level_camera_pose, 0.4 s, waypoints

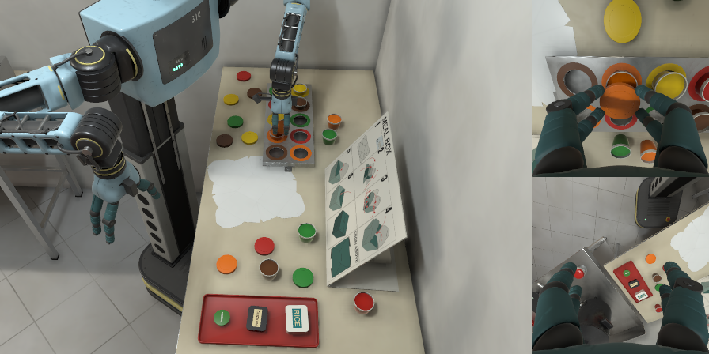R -282 761 550, 0 100 0, 56 0 83, 112, tips 19 -66 131, 19 66 131, -19 66 131, -19 -66 131. L 53 1061 1123, 0 100 0, 4 0 100, 40, tips 19 27 131, 19 -29 131, -19 -31 131, -19 30 131. Base. Camera 1134, 0 76 64, 100 0 0
R429690387500600500556500583112t500500500i500500500m500500500r500500500 L513765531500600500504500600040t500500500i500500500m500500500r500500500 B500500500

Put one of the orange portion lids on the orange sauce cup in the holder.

L510768533501600500504500600025t500496499i500506499m500507499r500494499
